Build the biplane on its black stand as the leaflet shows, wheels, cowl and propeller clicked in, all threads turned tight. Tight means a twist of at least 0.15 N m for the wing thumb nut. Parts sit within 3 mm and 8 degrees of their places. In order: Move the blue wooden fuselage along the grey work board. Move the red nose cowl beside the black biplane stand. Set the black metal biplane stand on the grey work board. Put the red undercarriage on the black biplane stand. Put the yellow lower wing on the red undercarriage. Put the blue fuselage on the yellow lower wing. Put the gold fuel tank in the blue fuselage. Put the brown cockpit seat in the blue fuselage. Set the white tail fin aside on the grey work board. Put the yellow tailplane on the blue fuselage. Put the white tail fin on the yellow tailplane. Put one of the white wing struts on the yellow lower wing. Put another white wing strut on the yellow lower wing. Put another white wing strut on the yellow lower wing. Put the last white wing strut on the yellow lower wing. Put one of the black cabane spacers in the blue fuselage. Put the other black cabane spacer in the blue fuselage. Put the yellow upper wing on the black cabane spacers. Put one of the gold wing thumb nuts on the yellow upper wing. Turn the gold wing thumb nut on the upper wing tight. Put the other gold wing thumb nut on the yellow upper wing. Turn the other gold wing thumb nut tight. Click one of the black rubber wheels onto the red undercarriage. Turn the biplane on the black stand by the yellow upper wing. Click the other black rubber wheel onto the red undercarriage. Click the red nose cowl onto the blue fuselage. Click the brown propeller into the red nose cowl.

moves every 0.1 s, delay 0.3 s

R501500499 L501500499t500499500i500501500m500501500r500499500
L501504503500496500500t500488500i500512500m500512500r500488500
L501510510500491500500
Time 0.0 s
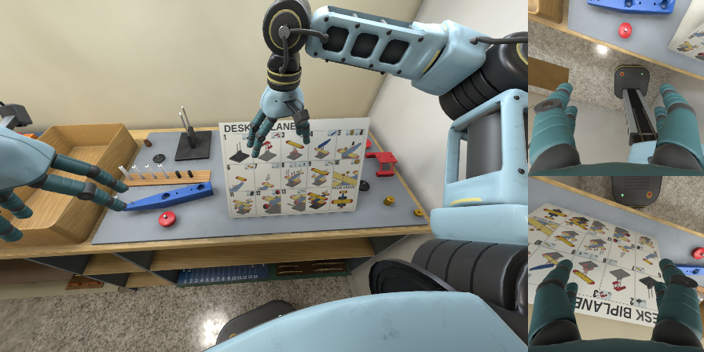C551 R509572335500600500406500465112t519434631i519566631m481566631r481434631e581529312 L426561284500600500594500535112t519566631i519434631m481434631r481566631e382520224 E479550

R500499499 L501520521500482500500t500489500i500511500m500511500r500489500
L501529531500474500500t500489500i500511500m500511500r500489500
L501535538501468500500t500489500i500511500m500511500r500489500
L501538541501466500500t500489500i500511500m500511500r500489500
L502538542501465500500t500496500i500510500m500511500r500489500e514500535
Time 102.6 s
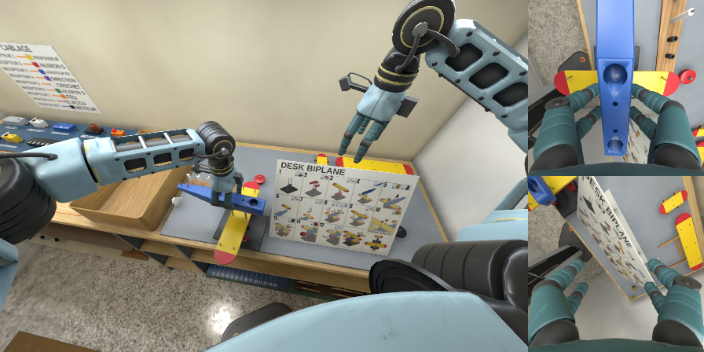C551 R556571333500600500567500574084t519450631i519550631m481550631r481450631e612546288 L474621326500600498527501596033t519524630i519475631m481475631r481524630e418546277 E479550

L499529499
L499526499
L499519499
L499513499
L499507499
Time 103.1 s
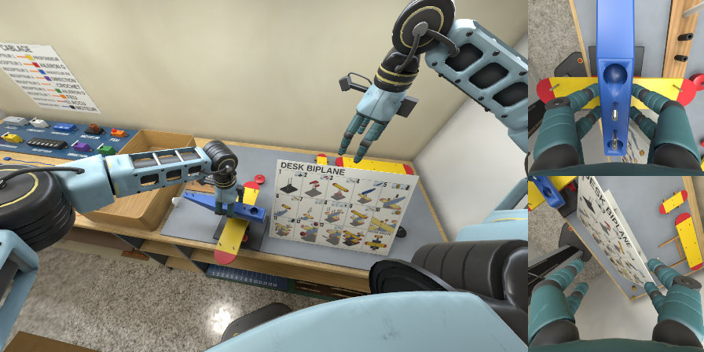C551 R556571333500600500567500574084t519450631i519550631m481550631r481450631e611546289 L474635326500600499528501596033t519524630i519475631m481475631r481524630e420554278 E479550

hold
hold
hold
hold
Lt500485495i500525490m500525490r500477491
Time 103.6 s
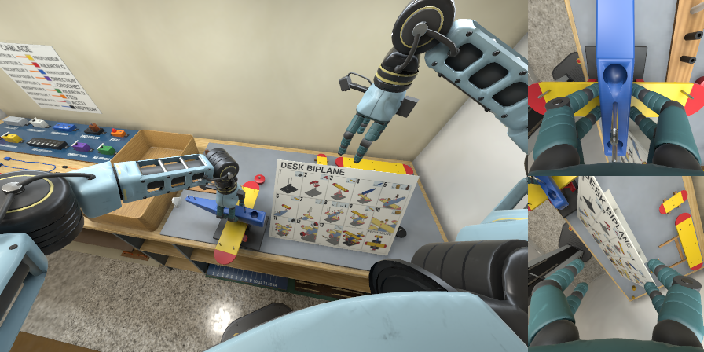C551 R556571333500600500567500574084t519450631i519550631m481550631r481450631e611546289 L474639326500600499528501596033t519524630i519475631m481475631r481524630e421556278 E479550

Lt500499500i500501500m500499500r500499500
Lt500502500i500498500m500498500r500502500
Lt500504500i500496500m500496500r500504500
Lt500510500i500492500m500492500r500510500
L499500498t500510501i500491500m500491500r500510500
Lt500507501i500494500m500494500r500507500
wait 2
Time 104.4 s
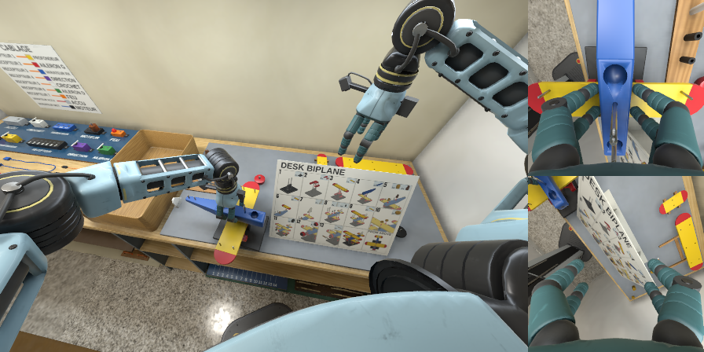C551 R556571333500600500567500574084t519450631i519550631m481550631r481450631e612546288 L474639326500600499527501596051t519533630i519466631m481467631r481533631e421556278 E479550

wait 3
R508507494499503500500t500512500i500489500m500489500r500512500 L499490499
R519516489499507500500 L499481499
R533528483499511500500t500511500i500489500m500489500r500511500 L500471498
R544537478499514500500t500511500i500489500m500489500r500511500 L500467498
R550543475499516500500t500505500i500489500m500489500r500505500 L500471498
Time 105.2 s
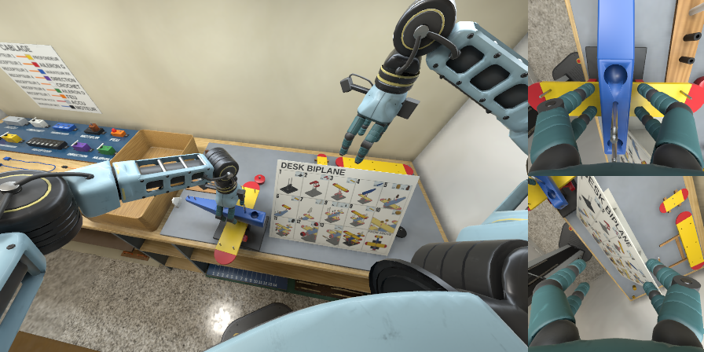C551 R558573332500600500569500573073t519456631i519546631m481546631r481455631e612546288 L474638326500600499527501596056t519536631i519464631m481464631r481536631e421555278 E479550

R551544474498517500500t500505500i500495500m500495500r500505500e514519440 L499478498
R550545474498517499500t500501500i500499500r500501500e509517441 L499488499
R550545475498517499500t500508499i500490498m500490498r500512498e504513443
R551545475498516499500t500502500i500498500m500497500r500503500e499510448 L499499499
R551544475498516499500t500508499i500487498m500488498r500512498e497506450
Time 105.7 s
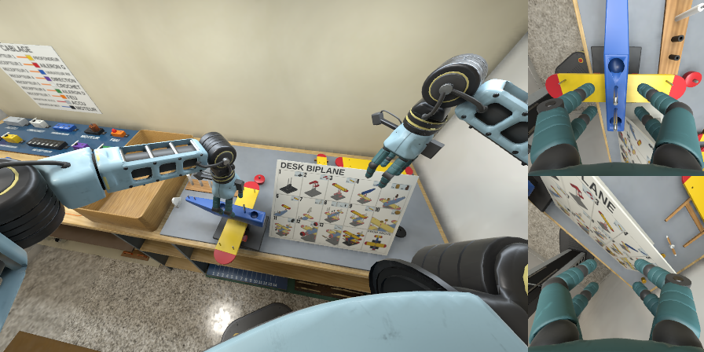C551 R580592322499600498585502553048t519468631i519533631m481533631r481467631e621556261 L473626326500600500527500596056t519536631i519464631m481464631r481536631e418549278 E479550

R551544475498517498500t500498500i500502500m500502500r500498500e495505456
R551545475499517498500e493503463
R551544475499517498500r500495501e492504469
R552545475499517498500
R552545475498517498500
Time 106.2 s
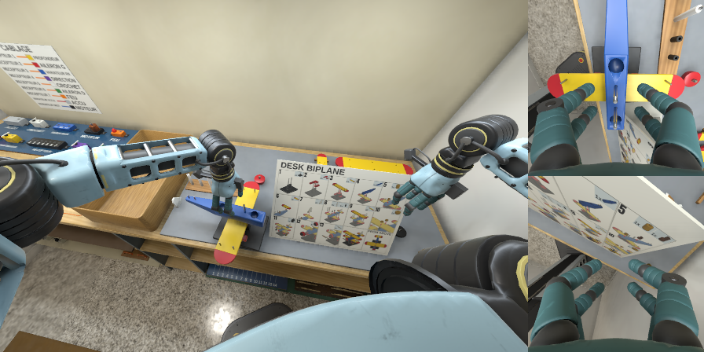C551 R603612311499600495595503530039t519471631i519527631m481527630r481473630e619559239 L473625326500600499527501596056t519536631i519464631m481464631r481536631e418549278 E479550

R552545475498516498500e496505489
R551545475498516498500e497507493
R550544476499516498500e498510498
R543542479499514498500e499510502
R535539483499511498500e500511506
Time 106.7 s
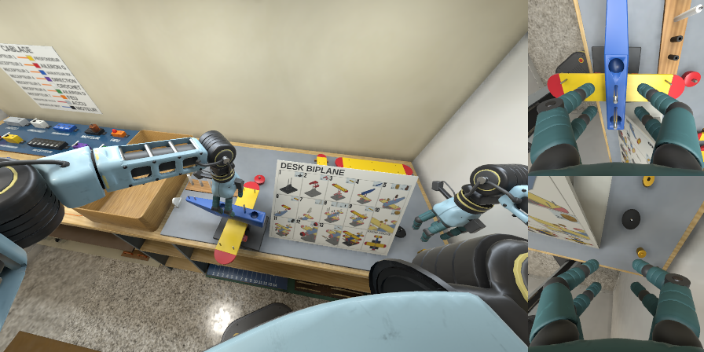C551 R623631302499600492600502507043t519470631i519529631m481529631r481470631e617560231 L473626326500600499527501596056t519536631i519464631m481464631r481536631e418549278 E479550

R521532490500507498500
R510525496
R502514499
hold
hold
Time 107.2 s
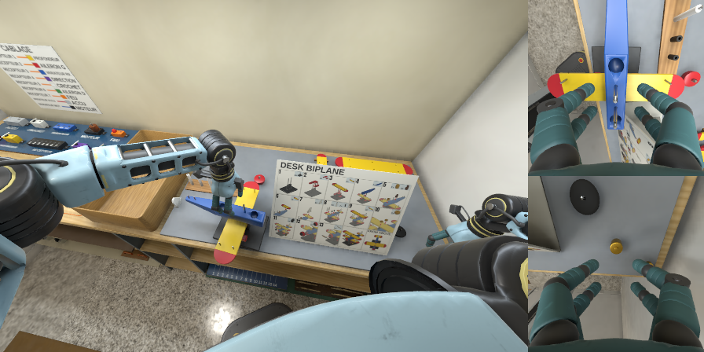C551 R639650294499600491599500489043t519470631i519530631m481529631r481470631e616565232 L473625326500600499527501596056t519536631i519464631m481464631r481536631e418549278 E479550

hold
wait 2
R500500500
hold
R500499500
hold
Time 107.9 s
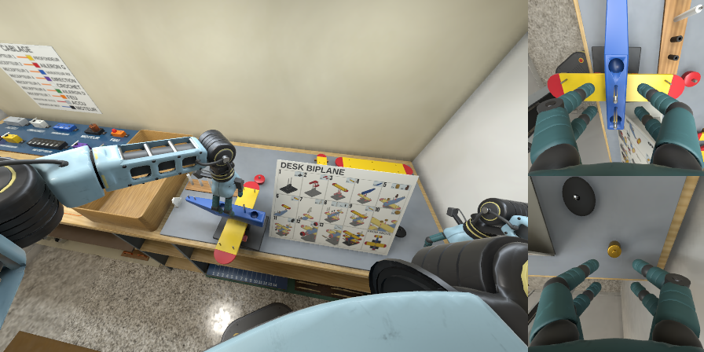C551 R639651294499600491599500489043t519470631i519530631m481529631r481470631e616565233 L473625326500600499527501596056t519536631i519464631m481464631r481536631e418549278 E479550

R499499499
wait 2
R498506498
R497514498
R497522498
R498525499e499512507
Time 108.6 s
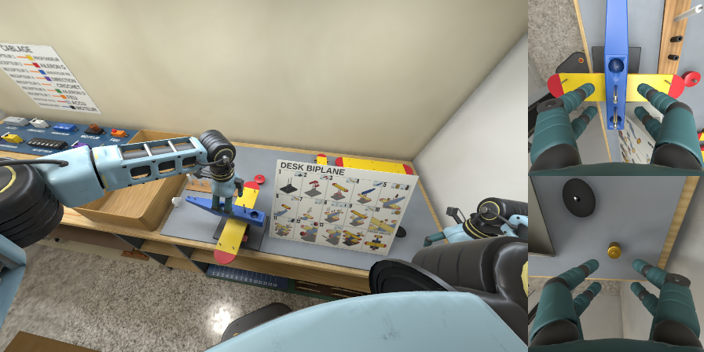C551 R639652294499600491599500489043t519470631i519530631m481529631r481470631e616565233 L473625326500600499527501596056t519536631i519464631m481464631r481536631e418549278 E479550

R499523499
R499517499
R499509499
hold
hold
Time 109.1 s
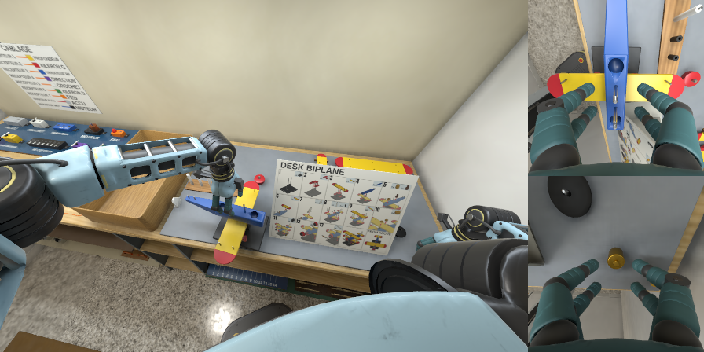C551 R639662294499600491599500489043t519470631i519530631m481529631r481470631e616569236 L473625326500600499527501596056t519536631i519464631m481464631r481536631e418549277 E479550

hold
Rt500506500i500495500m500495500r500506500
R500499498t500512500i500489500m500489500r500512500
Rt500512500i500489500m500489500r500512500
Rt500511500i500489500m500489500r500511500
Rt500504499i500494499m500494499r500507498
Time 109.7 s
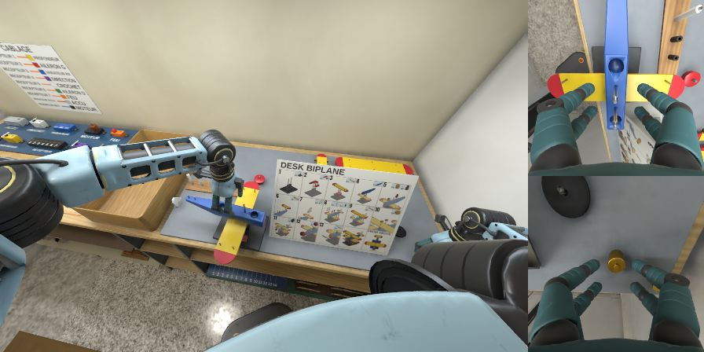C551 R639663294499600491599500489034t519475631i519525631m481525631r481475631e616569237 L473625326500600499527501596056t519536631i519464631m481464631r481536631e418549278 E479550

Rt500508496i500486494m500487495r500514494
Rt500514494i500477490m500480491r500521490
Rt500515493i500476488m500481490r500519490
Rt500517494i500475489m500486494r500513494
Rm500488494r500512494
